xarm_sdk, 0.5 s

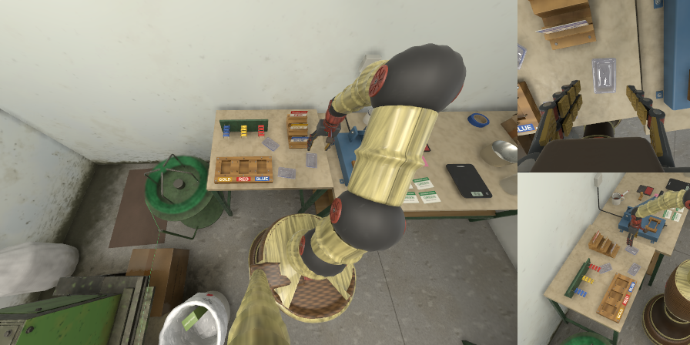R 527 -182 952, 1 -1 -100, -23 -97 0, 78. Base. Camera 39 183 1714, 44 -4 -90, -10 -99 0
arm.set_servo_cartesian([526.6, -182.0, 952.2, 179.7, -0.6, -13.2])
arm.set_gripper_position(505)
base.move(0.0, 0.0, 0.0)

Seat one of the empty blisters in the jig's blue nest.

arm.set_servo_cartesian([527.1, -181.5, 910.3, 179.7, -0.7, -13.2])
base.move(-0.1, 0.0, 0.0)
